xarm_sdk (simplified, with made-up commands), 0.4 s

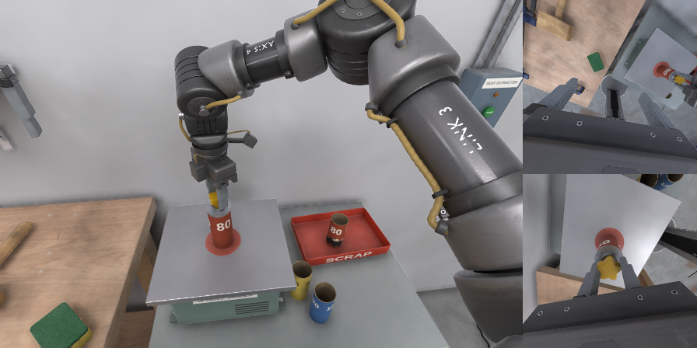R 570 -101 353, 0 0 -100, -96 -27 0, 35. L 568 211 582, 0 0 -100, 0 -100 0, 110. Base. Camera 131 -32 754, 74 -30 -61, -37 -93 0
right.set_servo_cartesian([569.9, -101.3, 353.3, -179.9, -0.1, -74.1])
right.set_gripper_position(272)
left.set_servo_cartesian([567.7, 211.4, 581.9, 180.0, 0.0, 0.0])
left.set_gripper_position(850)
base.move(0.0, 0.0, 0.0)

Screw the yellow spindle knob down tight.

right.set_servo_cartesian([570.1, -99.6, 353.0, -180.0, -0.1, -126.5])
right.set_gripper_position(199)
left.set_servo_cartesian([567.6, 211.4, 582.0, 180.0, -0.1, 0.0])
